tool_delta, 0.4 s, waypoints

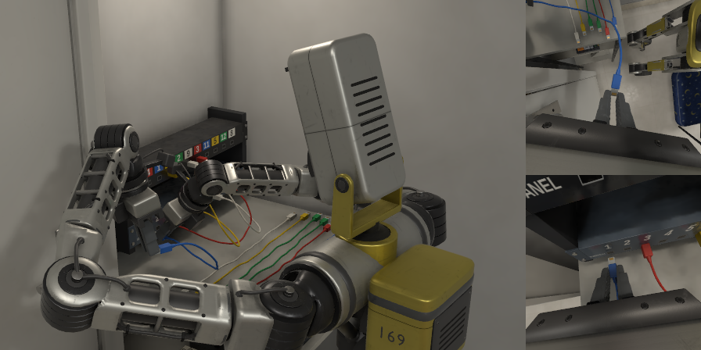R -220 740 1524, -55 77 33, 52 0 85, 13. L -198 604 1191, 20 97 14, 55 1 -83, 10. Base. Camera 832, 0 37 93, 100 0 0

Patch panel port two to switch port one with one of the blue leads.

R502501503499501500487 L500500500500500500490
